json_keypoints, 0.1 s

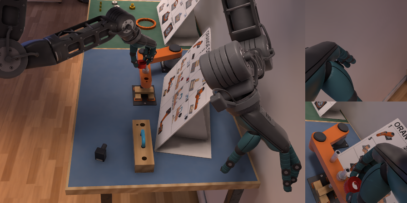R -44 69 947, 0 0 -100, -57 82 0, 28, tips 15 23 124, 24 66 126, 6 67 125, -10 43 56. L 586 240 1116, 26 -9 -96, -37 -93 -1, 96, tips 15 12 123, 21 -106 124, 4 -106 125, -13 -107 122. Camera 957 -28 1628, -75 11 -65, 9 99 7
{"right": {"points": [-44.4, 69.2, 1066.6, -30.3, 49.5, 946.6, -57.5, 89.1, 946.6], "thumb": [14.8, 23.4, 123.8], "index": [23.7, 65.7, 125.5], "middle": [6.1, 67.3, 125.2], "ring": [-10.2, 42.8, 56.0]}, "left": {"points": [554.4, 251.1, 1231.2, 564.3, 186.2, 1115.2, 607.2, 293.9, 1116.5], "thumb": [15.0, 12.0, 123.1], "index": [21.1, -105.6, 124.2], "middle": [4.0, -106.2, 125.3], "ring": [-12.6, -106.9, 121.5]}}

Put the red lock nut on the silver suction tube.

{"right": {"points": [-66.2, 82.6, 1072.5, -55.5, 70.7, 952.4, -78.5, 94.8, 952.6], "thumb": [16.4, 39.5, 120.0], "index": [22.9, 57.4, 123.1], "middle": [6.0, 60.1, 122.8], "ring": [-10.2, 42.8, 55.9]}, "left": {"points": [554.3, 251.3, 1231.1, 564.2, 186.3, 1115.1, 607.1, 294.1, 1116.5]}}
